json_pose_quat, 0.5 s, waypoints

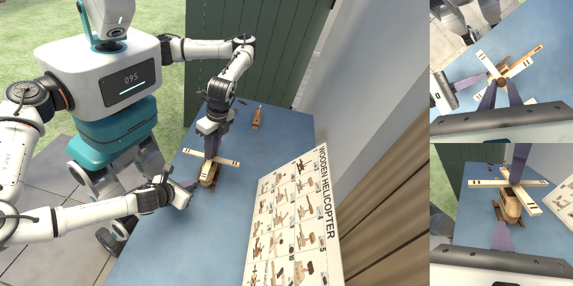R 397 12 24, 1 82 -57, 100 -1 0, 0. L 410 88 134, 0 1 -100, 14 99 1, 26. Base. Camera 691 -408 733, -35 63 -69, 82 57 11
{"right": {"position": [0.397, 0.012, 0.024], "rotation": [0.324, -0.628, -0.626, -0.328], "gripper": 0.000}, "left": {"position": [0.410, 0.088, 0.134], "rotation": [0.001, -0.072, -0.997, -0.003], "gripper": 0.026}, "base": [0.000, 0.000, 0.000]}

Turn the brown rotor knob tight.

{"right": {"position": [0.396, 0.011, 0.016], "rotation": [0.321, -0.632, -0.628, -0.321]}, "left": {"rotation": [0.001, -0.556, -0.831, -0.002], "gripper": 0.000}}
